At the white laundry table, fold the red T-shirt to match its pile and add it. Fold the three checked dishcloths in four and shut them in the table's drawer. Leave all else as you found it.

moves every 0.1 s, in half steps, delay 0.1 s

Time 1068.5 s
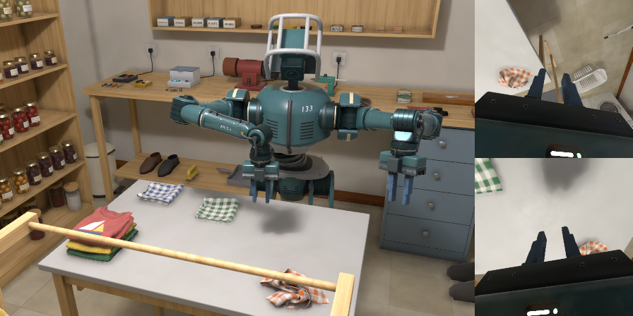C525 R511687560500600492599499485030e450624607 L600660509496597475557482420031e643632581

R505492454495472497500 L465514493498528488500
R505494451495470497503 L465518493497530487500
R505494451493468498500 L464518491497532487500
R505494451493468498500 L464518491498534486500
R504496452492468499500 L464518491498534486500
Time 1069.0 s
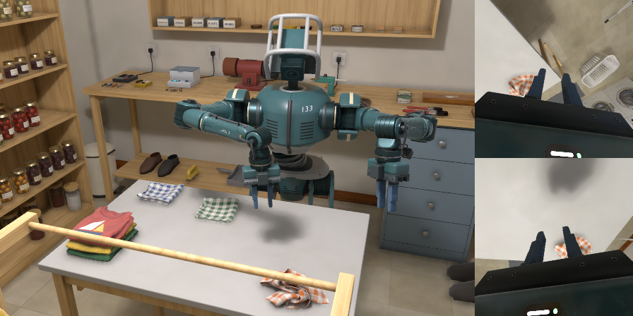C525 R513685546506599488599496515033e454627603 L589665507501597474527475407031e636632577

R505498454492470499500 L467518492498532488500
R505498456492470499500e518504490 L468518490498532488500
R503498458492468499500 L470518489500532487500
R500498460490468501500 L470518489500532487500
R500500460490470501500 L471518491498532488500e475496489
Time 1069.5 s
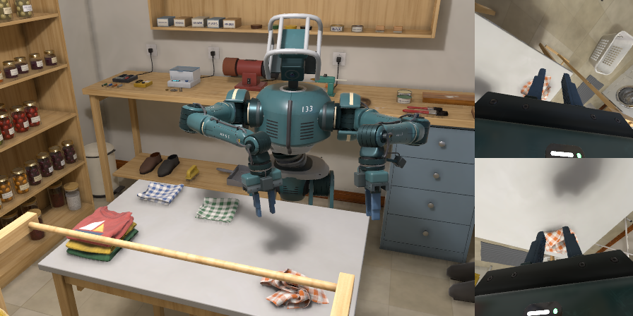C525 R513684536510598484591497541033e458629601 L582669505504596472499472404031e629633574

R500500463491470502500 L472520489498532488500
R499502464490470503500 L474518488498532488500
R499504464488470505500 L474520488500534487500
R500506466490470503503 L474518488498532488500
R500508466490470503500 L474518488497532490500
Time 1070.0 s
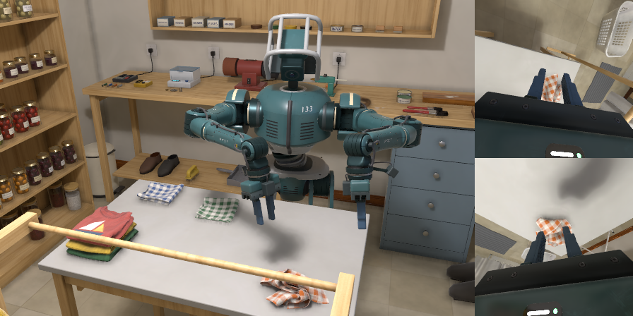C525 R513685526513597479576504564033e462633598 L574675502506595470467473410031e623634572

R498512467488472505500 L477518488497532490500
R498514470487472506500 L477520488495534488500
R498514470487470506500 L478520487495534488500
R498516470487470506500 L478520487495532488500
R498518473487472506500e506508498 L480518486495532488500
